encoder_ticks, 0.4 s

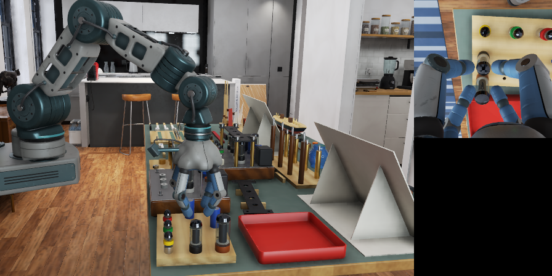R joints 94 -44 34 94 0 52 -73, 315 -495 134, 0 0 -100, 93 37 0, 43, tips 0 -31 157, 31 0 157, 0 31 157, -31 0 157. Torso joints 591. Base. Camera -113 -1197 470, 53 82 -21, 84 -54 2
3122,1552,2430,3117,2049,2644,1219,43,0,-31,157,31,0,157,0,31,157,-31,0,157,591,0,0,2048

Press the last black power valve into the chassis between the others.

3121,1552,2452,3126,2050,2612,1220,43,0,-31,157,31,0,157,0,31,157,-31,0,157,591,0,0,2048
